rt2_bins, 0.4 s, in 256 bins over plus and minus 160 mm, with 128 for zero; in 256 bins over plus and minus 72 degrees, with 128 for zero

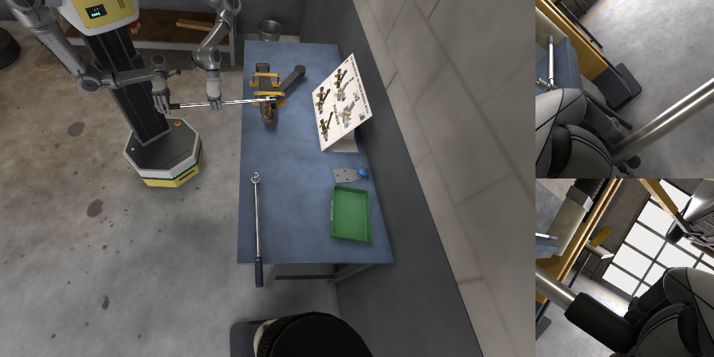R 390 -2 72, 46 -26 -85, 63 -57 52, 5, tips 17 40 134, 25 61 136, 6 61 135, -11 61 131. L 526 188 85, -4 12 -99, -77 63 11, 4, tips 17 -40 134, 25 -61 135, 6 -61 135, -11 -62 131. Base. Camera 1351 -324 1025, -32 39 -87, 69 72 7

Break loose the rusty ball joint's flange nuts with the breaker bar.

0 128 128 128 128 128 128 255 128 128 128 127 127 128 128 128 128 128 128 128 85 77 127 126 125 128 244 128 128 128 128 128 128 128 128 128 128 128 128 128 128 128
